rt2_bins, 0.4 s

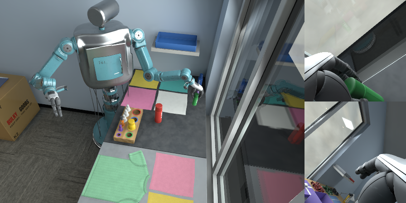R 558 -350 383, 74 7 -67, 66 6 74, 96, tips 15 -12 123, 21 106 124, 4 106 125. L 440 577 124, 0 0 -100, -37 -93 0, 27, tips 15 -25 124, 21 -67 125, 4 -67 125. Base. Camera 1444 -196 1193, -68 28 -68, 36 93 2

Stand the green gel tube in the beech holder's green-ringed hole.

0 128 128 128 128 128 128 0 128 128 128 128 128 128 128 128 128 162 84 131 129 129 89 224 128 128 128 128 128 128 128 128 128 128 128 128
